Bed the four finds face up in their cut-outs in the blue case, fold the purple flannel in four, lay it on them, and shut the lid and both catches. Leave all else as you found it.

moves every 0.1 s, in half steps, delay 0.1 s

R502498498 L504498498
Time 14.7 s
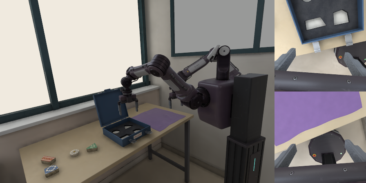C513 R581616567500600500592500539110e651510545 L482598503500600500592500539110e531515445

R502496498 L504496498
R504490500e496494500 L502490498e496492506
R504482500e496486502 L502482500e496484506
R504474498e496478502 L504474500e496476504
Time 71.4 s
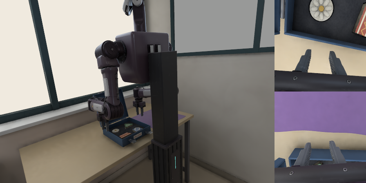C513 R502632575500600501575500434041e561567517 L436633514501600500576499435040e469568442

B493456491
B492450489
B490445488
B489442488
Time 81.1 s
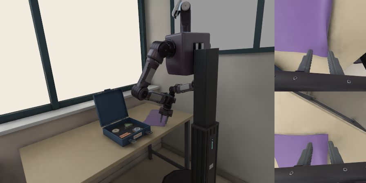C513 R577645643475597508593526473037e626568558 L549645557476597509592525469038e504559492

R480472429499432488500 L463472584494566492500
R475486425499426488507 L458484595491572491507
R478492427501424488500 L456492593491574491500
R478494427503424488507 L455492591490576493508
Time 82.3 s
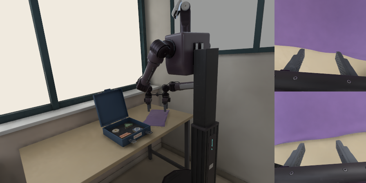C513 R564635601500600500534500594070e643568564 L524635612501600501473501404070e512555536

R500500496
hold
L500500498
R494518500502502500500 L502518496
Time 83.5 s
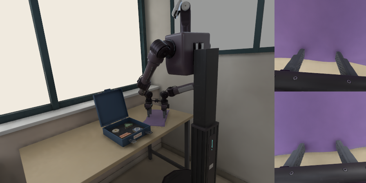C513 R561651600500600500533500594070e641568574 L524651611500600500468500405070e514554539

R502508498500500500490 L502506498500500500490
R504508498500500500490 L502506498500498500490
R502508498500498500490 L502506498500498500490
L502506498500498498500
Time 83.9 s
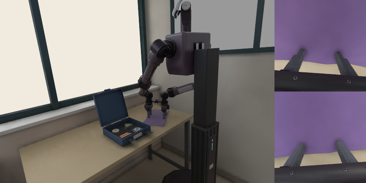C513 R560653600499600500532500595070e641568575 L524653611499600500468500405070e515554540

R504508498500498498490 L502506496500498498490
R504508498500498500490 L502506496500496500490
R504508498500498500490 L502506494500496500490
R506508498500496498490 L502506494500496498490
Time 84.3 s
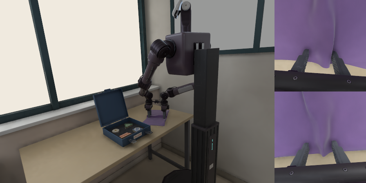C513 R560653600499600500531500595051e641568575 L524653612499600500470500405050e515554540

R504508498500496498490 L502506494500498498490
R504508498 L502506496500498500490
R506508498500498500500 L502506496500496500490
R506508498500498500490 L502506496500498498490
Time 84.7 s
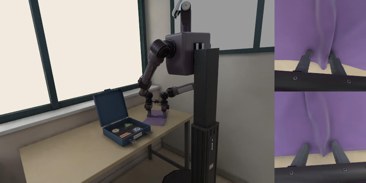C513 R560653600499600500529500596043e640568575 L524653612499600500472500404039e515554540

R506508498500498498490 L502506494500500498490
R504508498500498498490 L502506494500500500490
R504508498500500500490 L502506496500500500490
R506508498500500500490 L502506496500500498490
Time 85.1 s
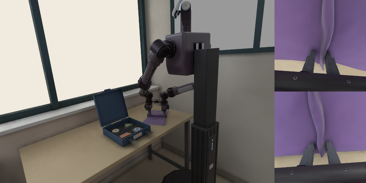C513 R560653600499600500528500596025e640568575 L524653612500600501473500404021e515554539

R506508498500500498490 L500506496500498498493
R506508498500500498492 L500506496498498500494
R506508498500500498493
R506508498500500498495 L502506496500500500500
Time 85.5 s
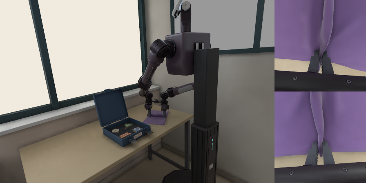C513 R560653600499600500528500596010e640568575 L524653611500600500473500404006e515554539

R506508498
L500506496500500500490
hold
R506506498
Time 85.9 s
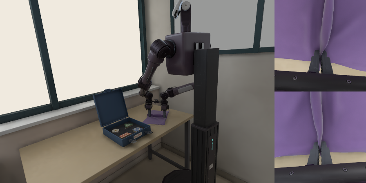C513 R560653600499600500528500596005e640568576 L524653611500600501473500404004e515554539

R506482498500498500490 L502482496
R502452500 L502450496500498498500
R495418512506492504500 L496418500506492500500
R489400523510484507500 L488400501512484499500
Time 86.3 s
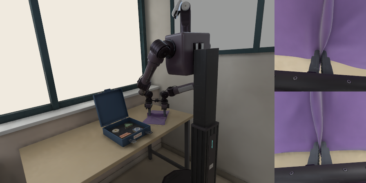C513 R560648601499600500527500596004e642568574 L524648612500600501474501404004e513555537

R484398535515476511500 L480396503518476501500
R479402545517470513500 L474400508522470503500e493514456
R477404555521464513500 L472402508526464500500
R475404558525462513500 L474404508528462498500
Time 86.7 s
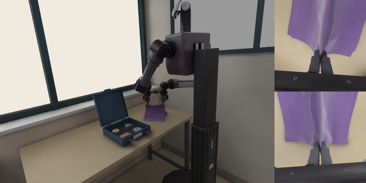C513 R557626608490599510511491599004e644568571 L520626613498599514490514401004e509558527

R474404560531460512500 L478404505532458496500
R470406562535456512500 L480406501536454494500
R468408562541452514500 L482408497540452492500
R466412562543450515500 L484410495544450491500
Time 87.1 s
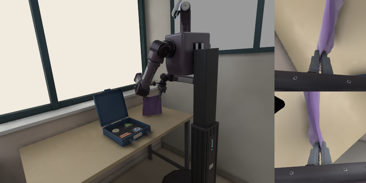C513 R550605622475593527482469593004e644567579 L515605614493593536521537409004e509561515

R471428552537458514500e548440623 L490422495540456494500
R478444537529468512500e542440598 L494440494532464498500
R489468521517480509500 L494464496520478499500
R496488506
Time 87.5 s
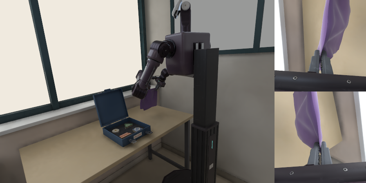C513 R544589633456580541459442570004e653556603 L513589613481580556549557435004e503558499

L500496498
hold
hold
hold
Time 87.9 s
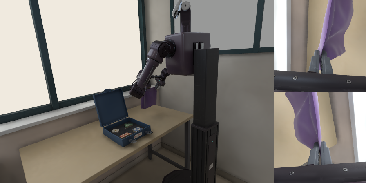C513 R543587634453578541458440568004e655554605 L512587613480579559551559438004e501557498

hold
hold
R502500498
hold
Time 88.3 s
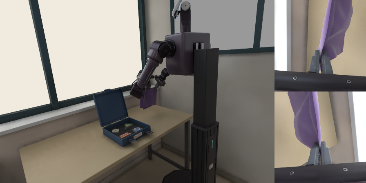C513 R543587634453578541458440568004e655554605 L512587613480579559551559438004e501557498

hold
R502498498
hold
hold
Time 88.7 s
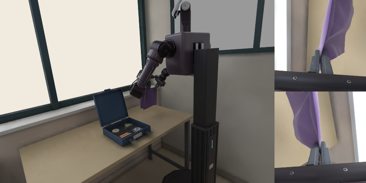C513 R543588634453578541458440568004e655554605 L512587613480579559551559438004e501557498

hold
hold
hold
hold
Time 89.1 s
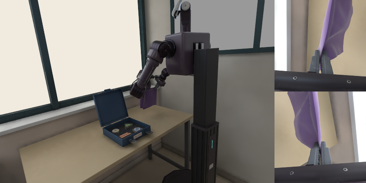C513 R543587634453578541458440568004e655554605 L512587613480579559551559438004e501557498

hold
hold
hold
hold
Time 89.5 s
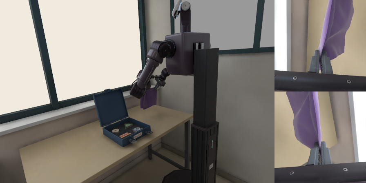C513 R543587634453578541458440568004e655554605 L512587613480579559551559438004e501557498

hold
hold
hold
hold
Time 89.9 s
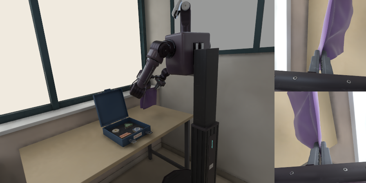C513 R543587634453578541458440568004e655554605 L512587613480579559551559438004e501557498

hold
B500501500
B497505501
B492513504
B487523506
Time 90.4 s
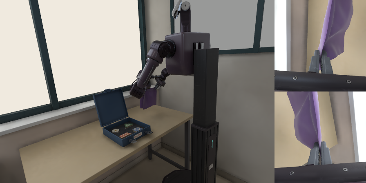C513 R543588633453579540458440568004e655554605 L511588612480579558551559438004e500557497

B483531508
B478538510
B474545512
B472550513
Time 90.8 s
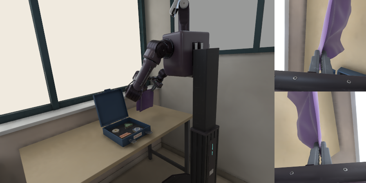C513 R532587616452578539456440567004e646554593 L501587594478579558553559440004e495557481

B470553514
B468556515
B467557515
B467557515
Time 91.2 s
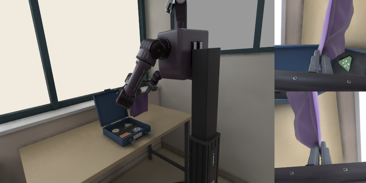C513 R516588588450578537453440565004e631554570 L486587565476579557556559442004e485557452

B468556515
B470553514
B472548513
B475542512
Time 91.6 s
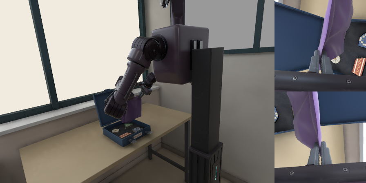C513 R500587558449578535450440562004e616554546 L471587534473578556558559445004e475557422

B479536510
B484529507
B489520505
B494511503
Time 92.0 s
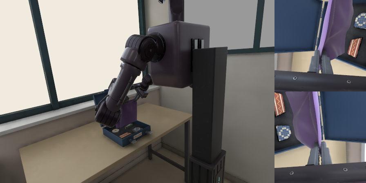C513 R492587540448578534449440561004e607554529 L464587515472578555560559446004e470557401

hold
hold
hold
hold
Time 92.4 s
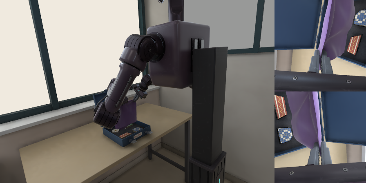C513 R491588539448578533449440561004e606554527 L463587514471579555560559446004e469557398

hold
hold
hold
hold
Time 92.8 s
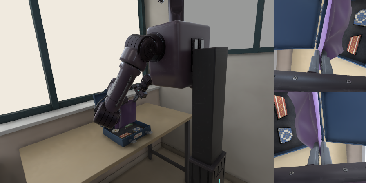C513 R491587538448578533449440561004e606554527 L463587513471579555560559446004e469557397

hold
hold
hold
hold
